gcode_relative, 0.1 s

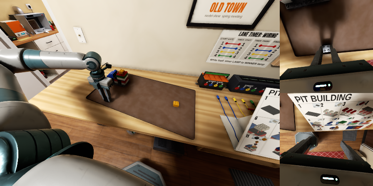R 415 -436 253, 0 0 -100, 0 -100 0, 128. L 414 389 37, 0 0 -100, 4 -100 0, 30. Base. Head 23 46. Camera 128 32 500, 64 27 -72, 39 -92 0

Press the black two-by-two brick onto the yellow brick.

T2 G91 G1 X17.8 Y1.1 Z15.8 A0.0 B0.0 C0.0 S0.3
